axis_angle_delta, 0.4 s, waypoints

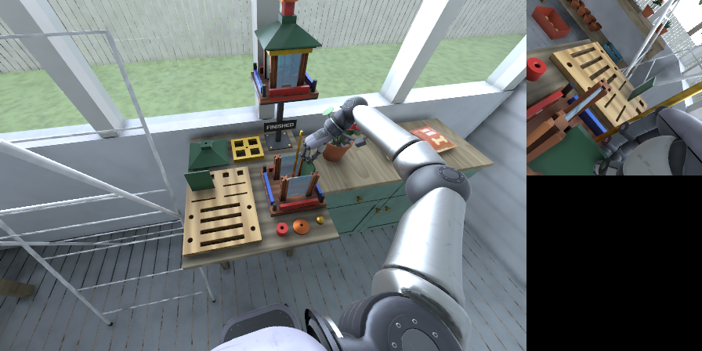R 523 -298 959, -1 5 -100, 7 100 5, 0, tips 13 34 104, 20 45 105, 5 46 105, -8 36 47. Base. Head -15 51. Camera 125 -23 1440, 61 -17 -78, -27 -96 0

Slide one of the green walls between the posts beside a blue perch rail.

position: 0.0 0.1 -2.0; rotation: 0.10 -0.21 -0.97 1.0; gripper: 0.1; thumb: 0.0 -0.1 0.0; index: 0.0 0.1 0.0; middle: 0.0 0.1 0.0; ring: 0.0 0.0 0.0
base: 0.0 0.0 0.0
